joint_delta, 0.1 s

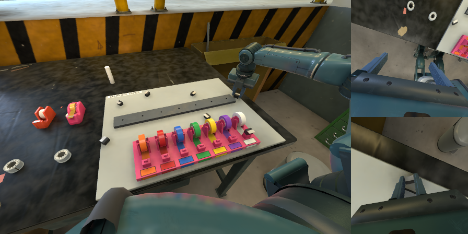R joints 99 68 -107 80 81 -78 -108, 502 -518 36, 12 -22 -97, -86 -52 1, 24. L joints 12 127 19 113 -43 100 -150, 289 336 312, 0 0 -100, 0 -100 0, 110. Torso joints 267. Base. Head -22 45. Camera 105 -30 418, 66 -26 -70, -37 -93 0

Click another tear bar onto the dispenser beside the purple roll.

R507505507509504480546476 B500500500
